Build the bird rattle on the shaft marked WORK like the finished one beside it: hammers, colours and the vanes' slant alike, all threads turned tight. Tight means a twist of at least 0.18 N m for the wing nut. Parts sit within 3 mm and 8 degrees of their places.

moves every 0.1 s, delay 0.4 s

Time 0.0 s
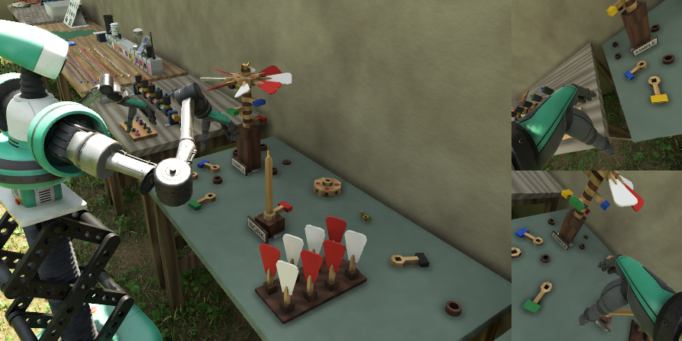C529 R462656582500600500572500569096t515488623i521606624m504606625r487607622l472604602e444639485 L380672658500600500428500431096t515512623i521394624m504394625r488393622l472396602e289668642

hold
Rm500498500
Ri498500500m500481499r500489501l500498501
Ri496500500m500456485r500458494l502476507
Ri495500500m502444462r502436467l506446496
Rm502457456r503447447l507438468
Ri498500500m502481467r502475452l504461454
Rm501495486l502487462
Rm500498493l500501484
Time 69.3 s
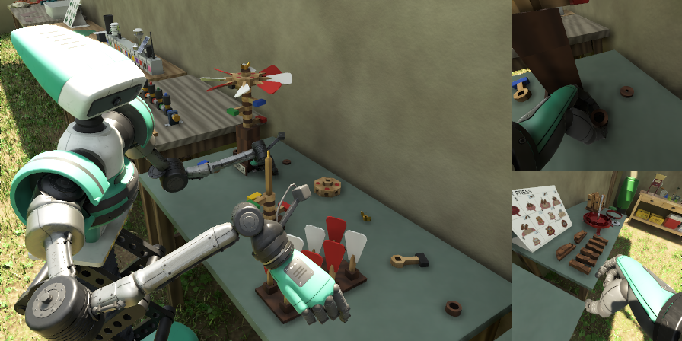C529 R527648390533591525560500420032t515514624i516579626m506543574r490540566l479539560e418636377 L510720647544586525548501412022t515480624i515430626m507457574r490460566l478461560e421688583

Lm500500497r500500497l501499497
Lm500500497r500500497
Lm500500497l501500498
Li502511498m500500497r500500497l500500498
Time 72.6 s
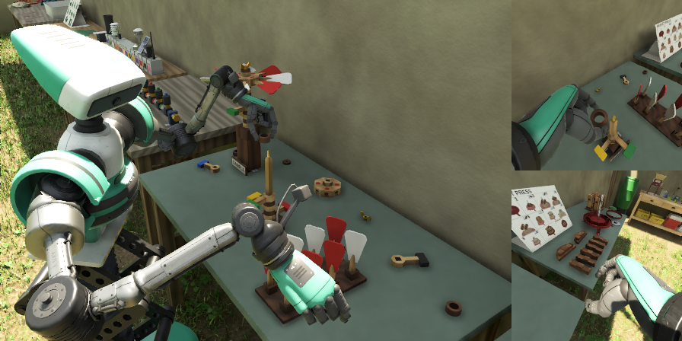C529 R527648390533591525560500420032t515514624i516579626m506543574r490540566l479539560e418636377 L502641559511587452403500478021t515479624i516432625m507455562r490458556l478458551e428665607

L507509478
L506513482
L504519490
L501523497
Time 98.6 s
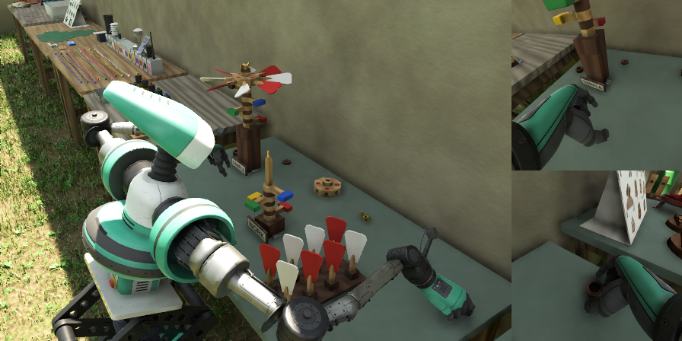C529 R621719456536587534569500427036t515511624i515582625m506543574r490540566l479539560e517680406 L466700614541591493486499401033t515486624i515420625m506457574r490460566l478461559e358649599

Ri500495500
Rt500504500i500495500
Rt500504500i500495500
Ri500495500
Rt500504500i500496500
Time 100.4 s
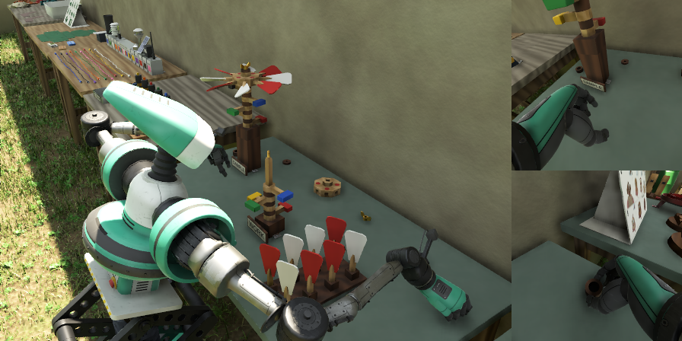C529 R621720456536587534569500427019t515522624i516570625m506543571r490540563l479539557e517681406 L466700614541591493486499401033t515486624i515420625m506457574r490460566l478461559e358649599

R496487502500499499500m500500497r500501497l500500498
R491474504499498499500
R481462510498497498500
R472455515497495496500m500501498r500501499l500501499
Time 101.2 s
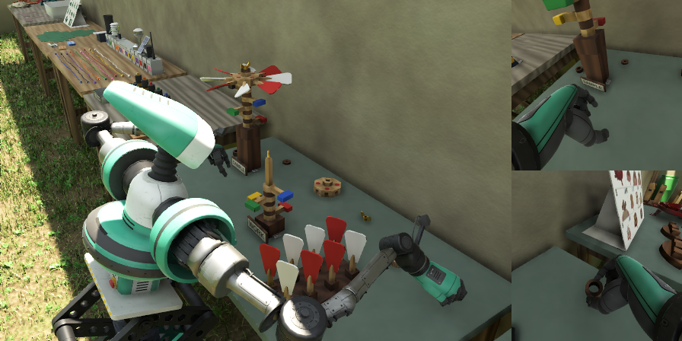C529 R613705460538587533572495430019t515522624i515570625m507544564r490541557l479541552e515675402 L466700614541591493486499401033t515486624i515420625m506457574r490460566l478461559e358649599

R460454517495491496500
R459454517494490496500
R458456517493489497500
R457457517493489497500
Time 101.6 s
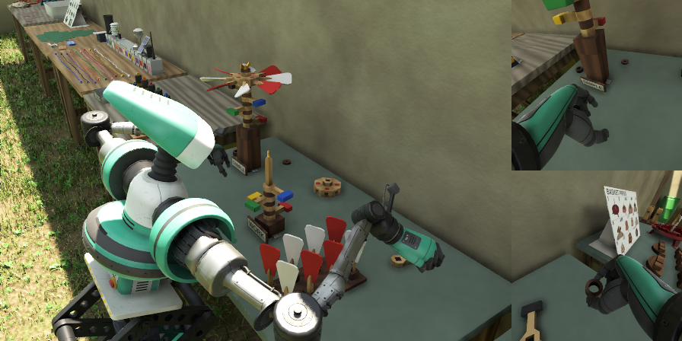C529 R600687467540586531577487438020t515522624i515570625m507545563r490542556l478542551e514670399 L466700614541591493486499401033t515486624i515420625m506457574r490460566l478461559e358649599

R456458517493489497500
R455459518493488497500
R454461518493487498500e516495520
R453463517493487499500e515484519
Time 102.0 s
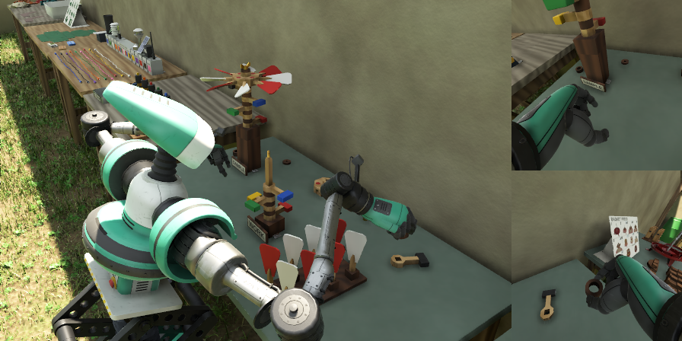C529 R583668474540587528584477451020t515522624i515570625m507545563r490542556l478542551e514666398 L466700614541591493486499401033t515486624i515420625m506457574r490460566l478461559e358649599

R455466516493487500500e512476517
R457468515494487500500e508471514
R457470516494486501500e503462510
R456471517493485502500e500458509 Le499501500
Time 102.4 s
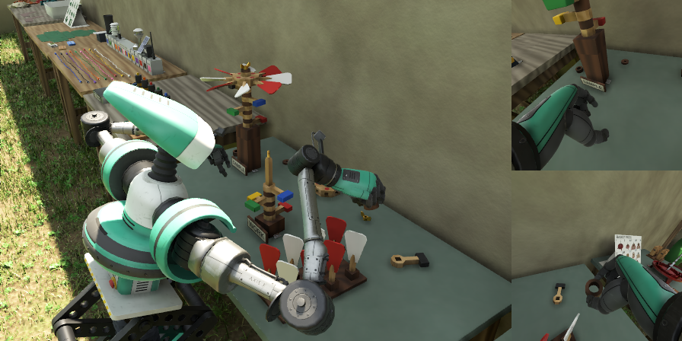C529 R564651482539588526590469469020t515522624i515570625m507545563r490542556l478542551e519665404 L466700614540591493486499401033t515486624i515420625m506457574r490460566l478461559e358649599

R454471518493484503500e497457511
R451471520494482505500e497459517
R449473523494480506500e496461519
R449475525495479508500e491461515
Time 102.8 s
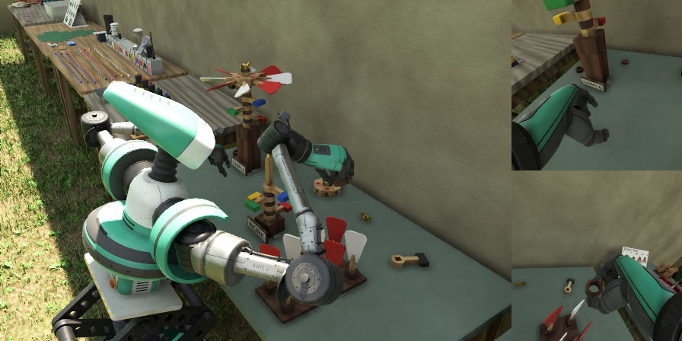C529 R543637490533591524594467493020t515522624i515570625m507545563r490542556l478542551e523648411 L466700614541591493486499401033t515486624i515420625m506457574r490460566l478461559e358649599

R450480528496477510500e493468517
R451485532498474512500e499480522
R457492537500472514500
R468501541502472515500
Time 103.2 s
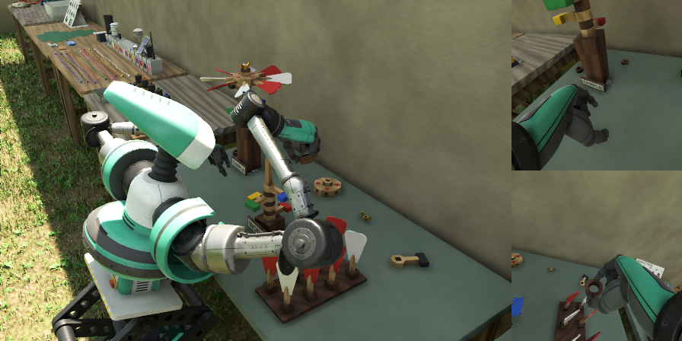C529 R521626500519596522595476522020t515522624i515570625m507545563r490542556l478542551e521631418 L466700614541591493486499401033t515486624i515420625m506457574r490460566l478461559e358649599

R482511546504473516500
R498522550507474516500
R513529550508477515500
R525532546508482512500
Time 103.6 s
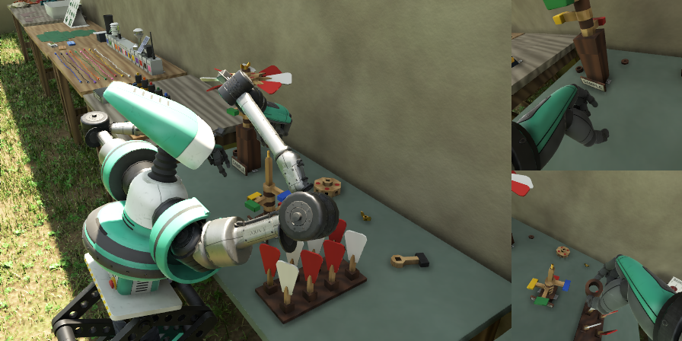C529 R503623515492597523582493557020t515522624i515570625m507545563r490542556l478542551e523626429 L466700614541591493486499401033t515486624i515420625m506457574r490460566l478461559e358649599

R528531539507488509500
R524525529505492506500
R516516519504495503500
R508508509
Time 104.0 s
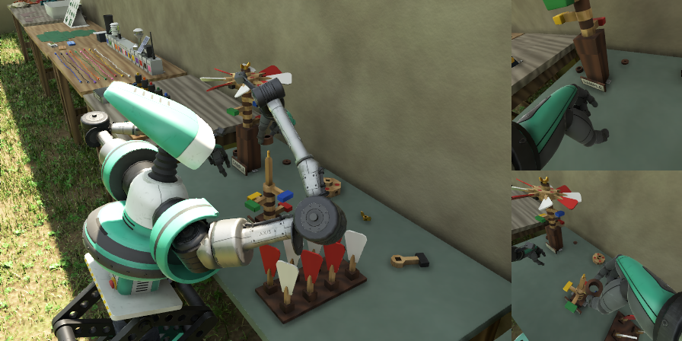C529 R504632533467591524562501579020t515522624i515570625m507545563r490542556l478542551e528635435 L466700614540591493486499401033t515486624i515420625m506457574r490460566l478461559e358649599

hold
hold
hold
R491501505
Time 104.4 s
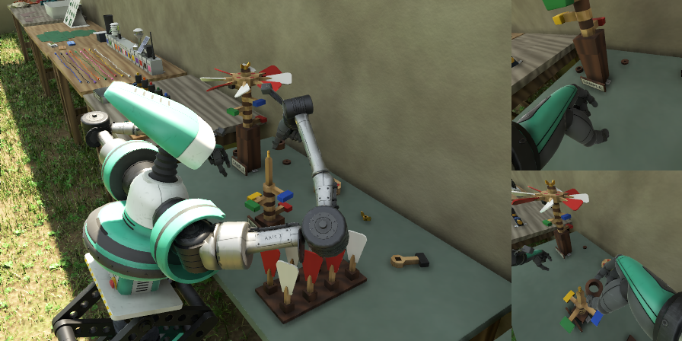C529 R513641544458587526552500585020t515522624i515570625m507545563r490542556l478542551e532646439 L466700614541591493486499401033t515486624i515420625m506457574r490460566l478461559e358649599

R482503510
R479508511
R483514508
R491520504
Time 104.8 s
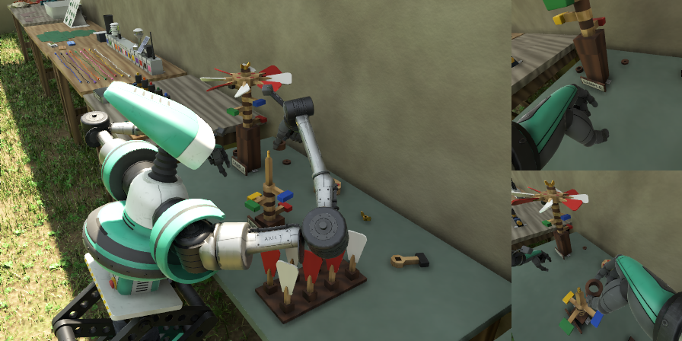C529 R513641544458587526553500585020t515522624i515570625m507545563r490542556l478542551e532646439 L466700614541591493486499401033t515486624i515420625m506457574r490460566l478461559e358649599

R497524501
R500527500
R500528500
R500534500
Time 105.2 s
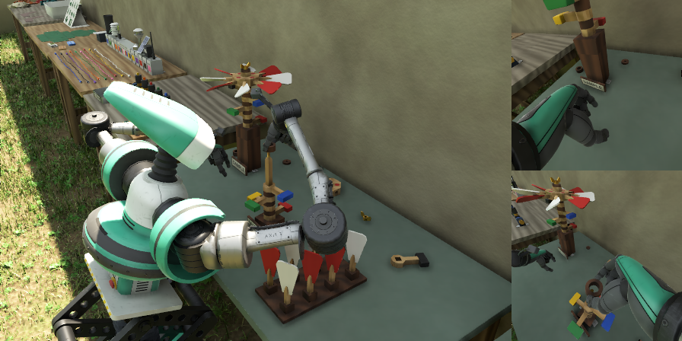C529 R505646549458587526552500585020t515522624i515570625m507545563r490542556l478542551e533646443 L466700614541591493486499401033t515486624i515420625m506457574r490460566l478461559e358649599

R500540499
R500537499
R499529500
R499522500
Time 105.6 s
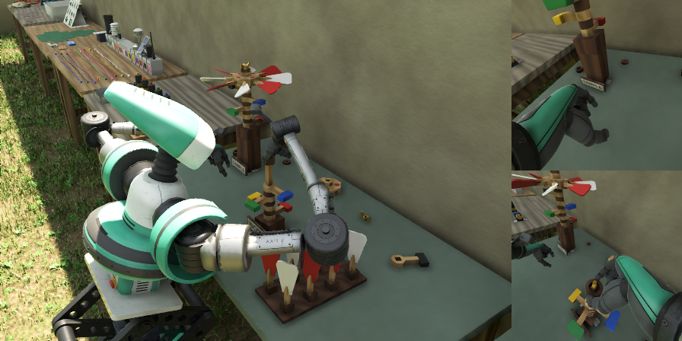C529 R505658549458587526552499585020t515522624i515570625m507545563r490542556l478542551e533652440 L466700614541591493486499401033t515486624i515420625m506457574r490460566l478461559e358649599

R500518500
R500510499
hold
Rt500512498r500501500
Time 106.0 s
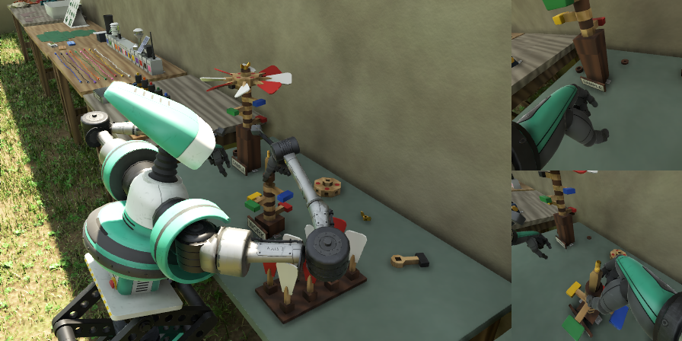C529 R505672549458587526552499585020t515522624i515570625m507545563r490542556l478542551e533659436 L466700614541591493486499401033t515486624i515420625m506457574r490460566l478461559e358649599

hold
Rt499509498i501491498
Rt500503500i501497500
R501499500t500499500i500501500r500499500
Rt500499500i500501500
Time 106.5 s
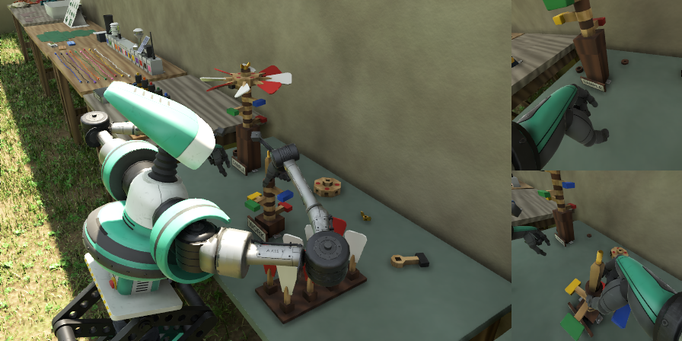C529 R505676549458587526553499585020t515522624i515570625m507545563r490543556l478542551e533661435 L466700614541591493486499401033t515486624i515420625m506457574r490460566l478461559e358649599

R503498498t500498500i500502500
R511493493t500498500i500502500e498495491
R520487489499500501500t500495500i500506500m500499502r500500501l500499501
R524484492495502502500t500494500i500507500m500499505r500499502l501497503
R526486498490505503500t500499500i500502500m500498507r500499506l500499503
R524489508483510505500t500496500i500505500m500499507r500499504l501498505
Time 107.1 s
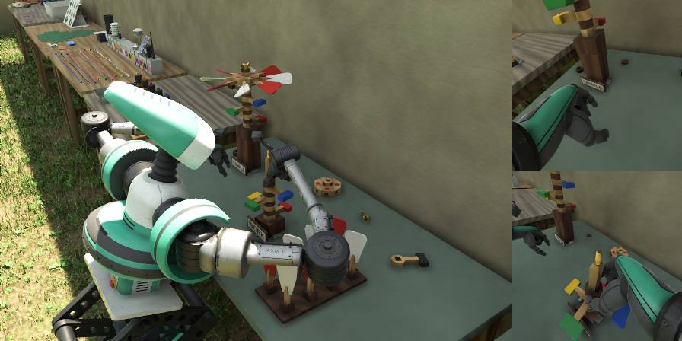C529 R505675549458587526552500585023t515520625i515572625m507545563r490542556l478542551e533661435 L466700614541591493486499401033t515486624i515420625m506457574r490460566l478461559e358649599

R521494515477514506500t500496500i500504500m500500506l501499504
R520497516474516506500i500505500r500501504l500500502
R521498513474518504500m500500503l500500502
R523499510475519502500
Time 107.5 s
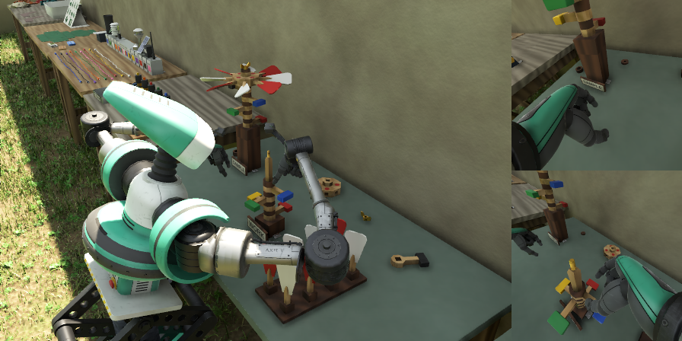C529 R517669545456587520557510582029t515516625i515577625m507543569r490541560l478540554e533655438 L466700614541591493486499401033t515486624i515420625m506457574r490460566l478461559e358649599

R524501508476520500500r500500502
R525502506476522497500l501500502
R526503504477523495500r500499501e481477538
R526504502479523493500r500499501e478473534
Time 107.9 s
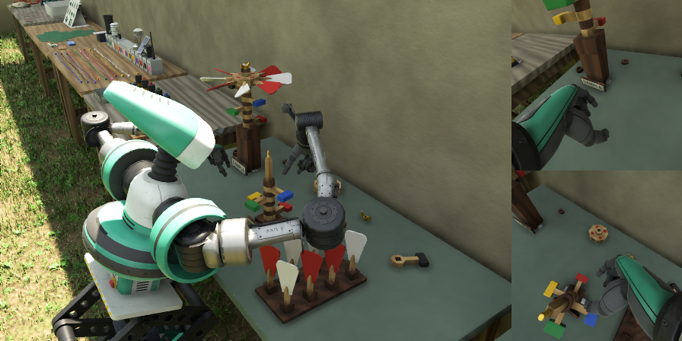C529 R524668550450587501570539560036t515512625i515582625m507543573r490541563l478540557e533648454 L466700614540591493486499401033t515486624i515420625m506457574r490460566l478461559e358649599

R528505500481523491500e475479534
R529505497483524488500
R529507495484524486500
R530510492487524484500
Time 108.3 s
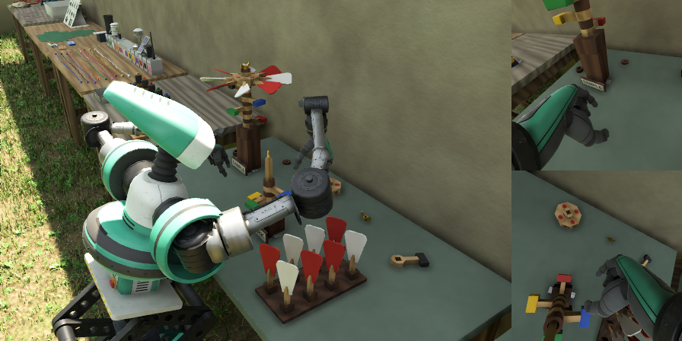C529 R536669552449585486584553513036t515511625i515582625m507543574r490541566l479539559e525636475 L466700614540591493486499401033t515486624i515420625m506457574r490460566l478461559e358649599

R530511490489524482500
R530512487492524480500
R529513486494523479500
R530515483497523478500
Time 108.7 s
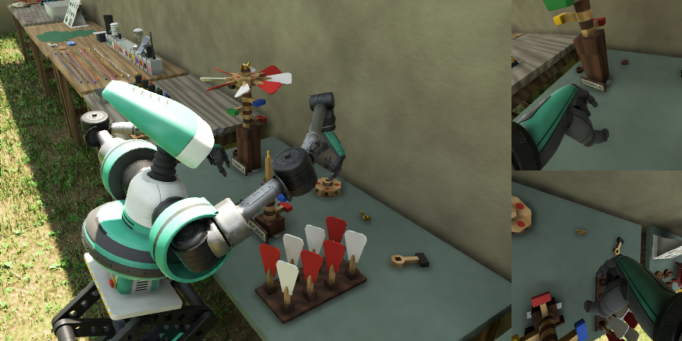C529 R547671550455588481588540475036t515511625i515582625m507543574r490540566l479539560e518633486 L466700614541591493486499401033t515486624i515420625m506457574r490460566l478461559e358649600

R529517480500522477500
R529519476503522477500e514498480
R528520473505522478500e515499478
R527522471508521479500
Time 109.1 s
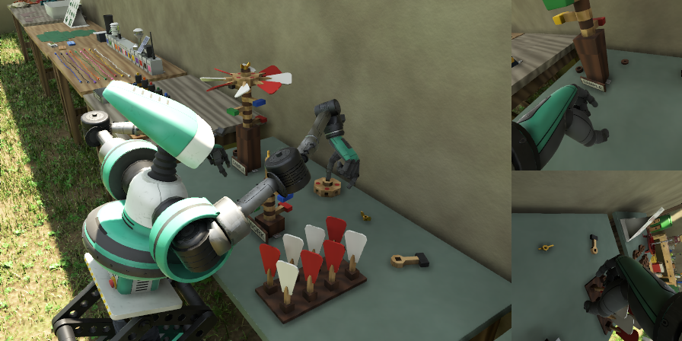C529 R561676544474595482580511441036t515511625i515582625m507543574r490540566l479539560e515637492 L466700614541591493486499401033t515486624i515420625m506457574r490460566l478461559e358649600

R526525469509521479500
R526529463510521479500
R525531460512520481500
R523533458512518483500
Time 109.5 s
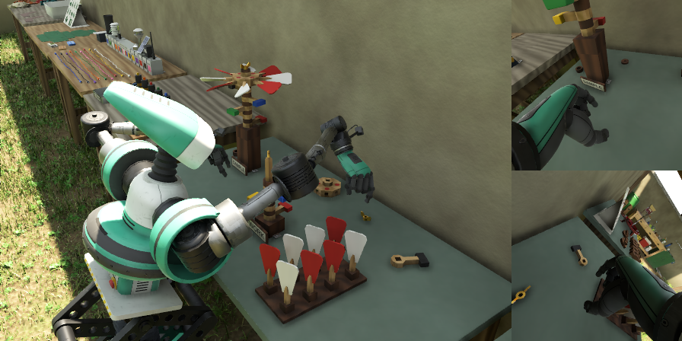C529 R574684535502599488556489418036t515511625i515582625m507543574r490540566l479539560e520638485 L466700614540591493486499401033t515486624i515420625m506457574r490460566l478461559e358649599

R520533459511517486500
R515527466508513490500
R510518476506509493500
R505509488503504496500
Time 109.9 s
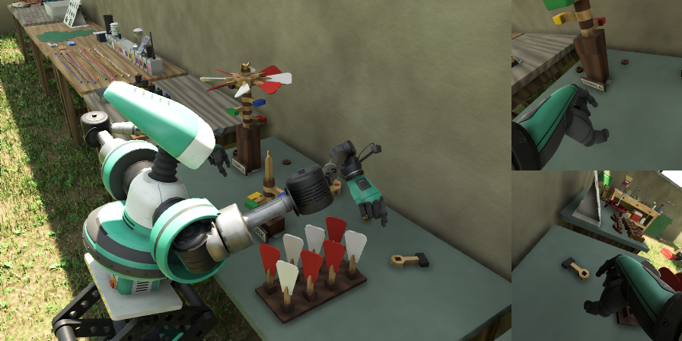C529 R586696520530595498526490404036t515511625i515582625m507543574r490540566l479539560e528640470 L466700614541591493486499401033t515486624i515420625m506457574r490460566l478461559e357649599

hold
hold
hold
R506507498
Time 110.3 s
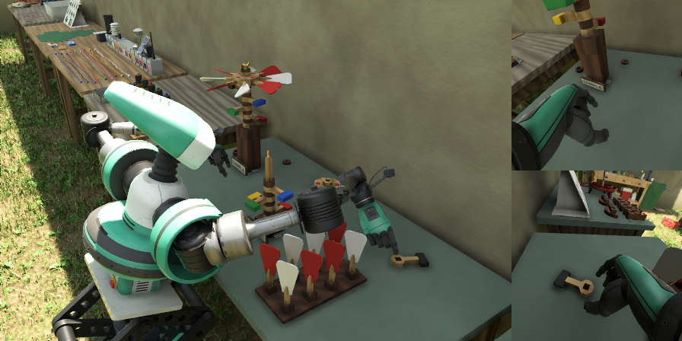C529 R594708504547588502505500400036t515511625i515582625m507543574r490540566l479539560e532645457 L466700614541591493486499401033t515486624i515420625m506457574r490460566l478461559e358649599

R512514496500499500500
R512518496
R508518497
R503517499
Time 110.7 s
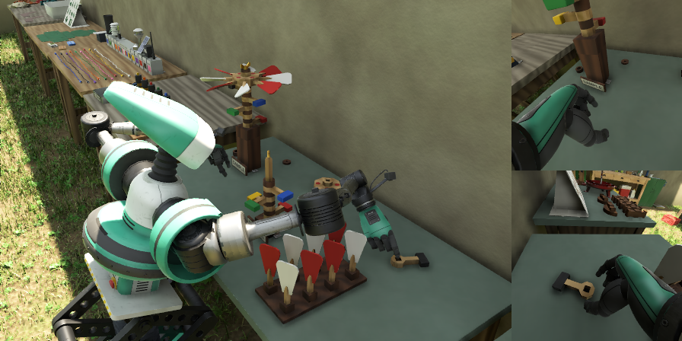C529 R595709504547588502505500400036t515511625i515582625m507543574r490540566l479539560e532645458 L466700614541591493486499401033t515486624i515420625m506457574r490460566l478461559e358649599

R501515500
R500509500
hold
hold
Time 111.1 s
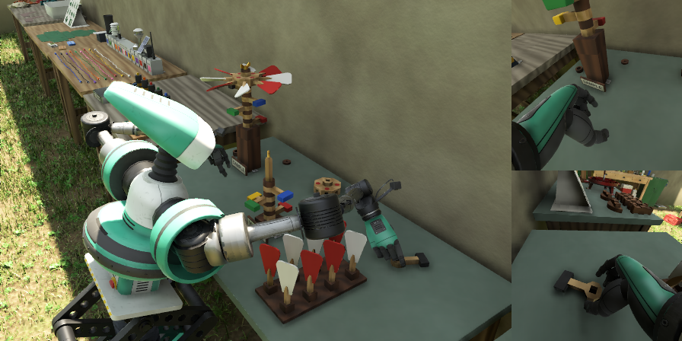C529 R598716503547588502506500400036t515511625i515582625m507543574r490540566l479539560e533649458 L466700614540591493486499401033t515486624i515420625m506457574r490460566l478461559e358649599

Rt500502500i500497500
Rt500504500i500495500
Rt500504500i500495500
Rt500504500i500495500
Rt500504500i500495500
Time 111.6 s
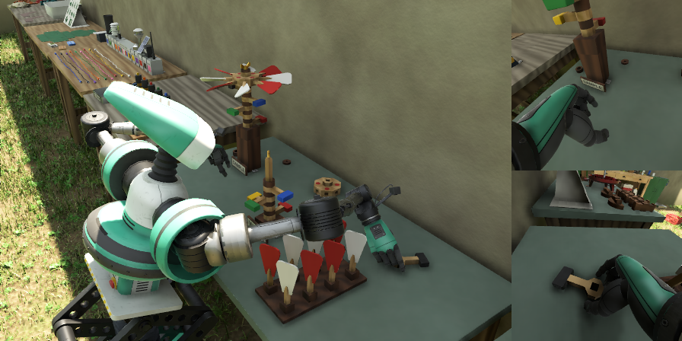C529 R598719503547588503506500400036t515512625i515582625m507543574r490540566l479539560e533651459 L466700614541591493486499401033t515486624i515420625m506457574r490460566l478461559e358649599

Rt500504500i500495500
Rt500504500i500495500
Rt500504500i500495500
Rt500505500i500495500
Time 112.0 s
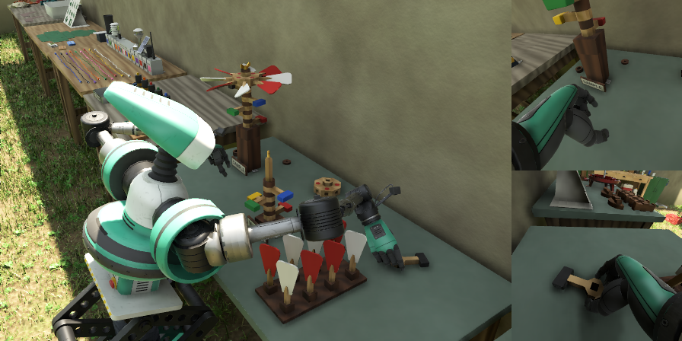C529 R598719503547588503506500400029t515516625i515576625m507543574r490540566l479539560e533651459 L466700614541591493486499401033t515486624i515420625m506457574r490460566l478461559e358649599

Rt500505500i500495500
Rt500507498i501493498m500500499r500500499l500500499
Rt501515497i502485496m500500497r500500497l500500497
Rt501522494i503479493
Rm500500497r500500497
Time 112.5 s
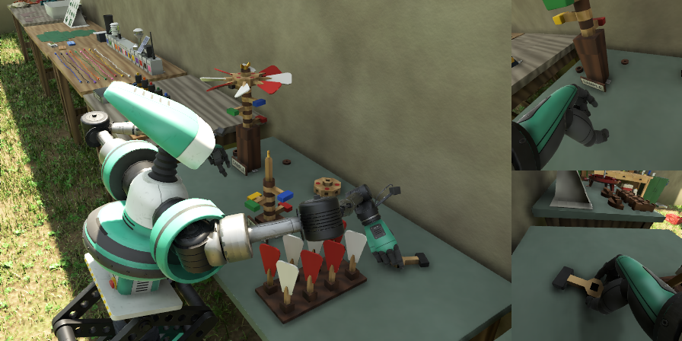C529 R598719503547588503506500400022t515520625i515571626m507543574r490540566l479539560e533651459 L466700614541591493486499401033t515486624i515420625m506457574r490460566l478461559e358649599

Rt502522494i503479494m500500497r500500497l501501498
Rm500500497l501501498
Rm500500497r500500497l501501498
R499497500m500500497r500500497l500500498
R498487501501498501500
R496473502502496503500m500500497r500501497l500500498
